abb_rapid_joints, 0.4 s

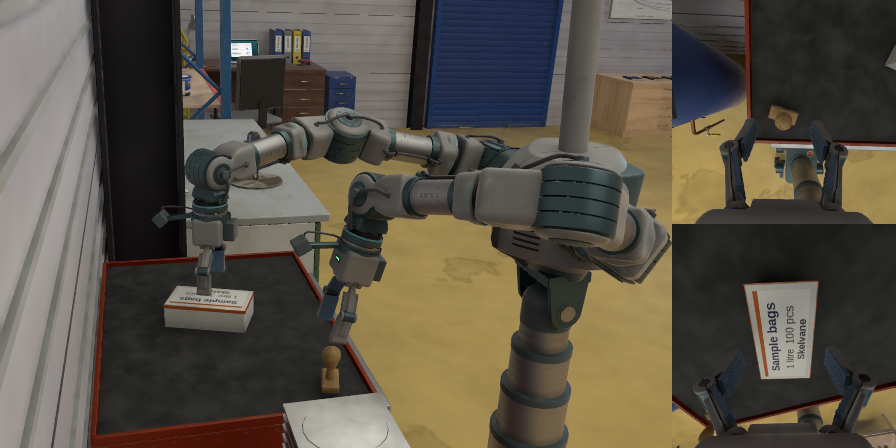R joints 108 8 -117 45 -62 83 -128, 658 -107 980, 0 1 -100, -34 -94 0, 96. L joints 127 39 -118 113 96 -69 70, 498 158 1014, 27 0 -96, 0 -100 0, 67. Torso joints 324. Base. Camera 782 1120 1541, -27 -90 -34, -96 27 4
T_ROB_R: MoveAbsJ [108.0,7.9,-117.4,44.8,-61.5,83.0,-128.4], vmax, fine, tool0;
T_ROB_R: g_MoveTo 96.0;
T_ROB_L: MoveAbsJ [126.8,38.8,-118.0,113.4,96.1,-69.3,70.1], vmax, fine, tool0;
T_ROB_L: g_MoveTo 67.0;
Set_torso [324.4];
Set_base [0.0,0.0,0.0];

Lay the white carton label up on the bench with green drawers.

T_ROB_R: MoveAbsJ [106.2,7.6,-117.7,43.9,-62.1,81.7,-128.8], vmax, fine, tool0;
T_ROB_L: MoveAbsJ [125.8,38.3,-120.0,114.1,94.1,-67.0,71.5], vmax, fine, tool0;
Set_base [-0.2,-0.2,0.0];
